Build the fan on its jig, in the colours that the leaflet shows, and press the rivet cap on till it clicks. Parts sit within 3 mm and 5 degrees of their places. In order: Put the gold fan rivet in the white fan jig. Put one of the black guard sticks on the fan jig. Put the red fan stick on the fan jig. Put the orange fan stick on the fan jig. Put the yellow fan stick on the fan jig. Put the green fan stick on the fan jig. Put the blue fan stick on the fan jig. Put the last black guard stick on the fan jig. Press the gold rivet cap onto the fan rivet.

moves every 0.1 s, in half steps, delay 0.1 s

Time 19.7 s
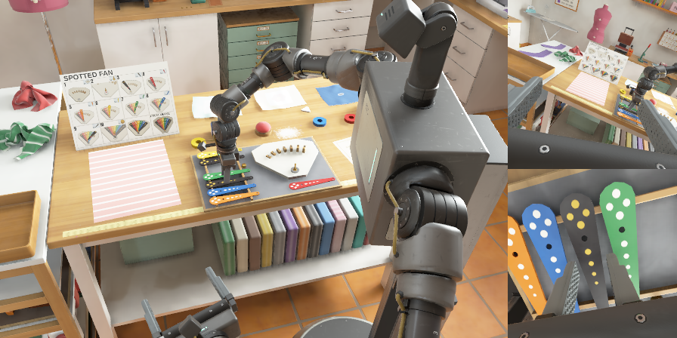C541 R476781559495600499475500597033e522677586 L467671366451509587587491549110e557694307

R504522496
R503518497
R500512500
R500508500
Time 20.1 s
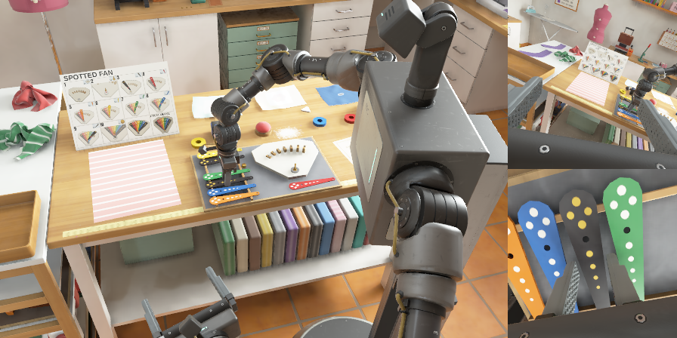C541 R476784558496600499474500597033e522679585 L467671366451509587587491549110e557694307

hold
hold
hold
R500500500500500500467
hold
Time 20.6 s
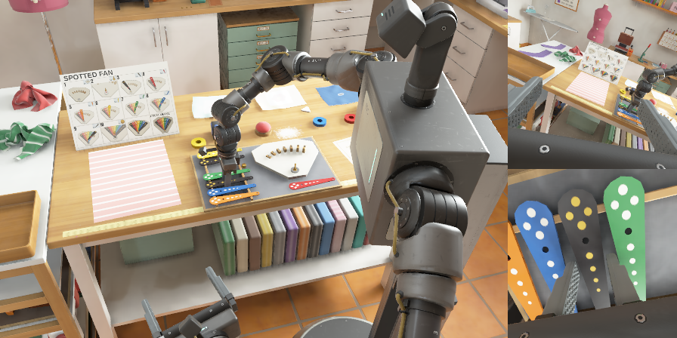C541 R476785558496600499474500597033e522679585 L467671366451509587587491549110e557694307

hold
hold
R500490500500504500500
R500476500500510500500
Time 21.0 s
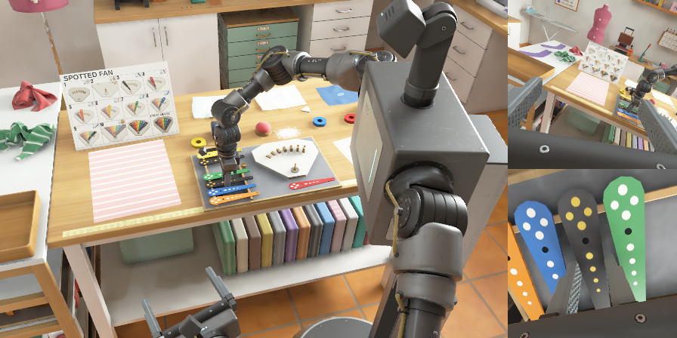C541 R476785558496600499475500597028e522679585 L467671366451509587587491549110e557694307

R506450505500522500500
R521424516500538500500
R547426534500550500500
R580456555500554500500
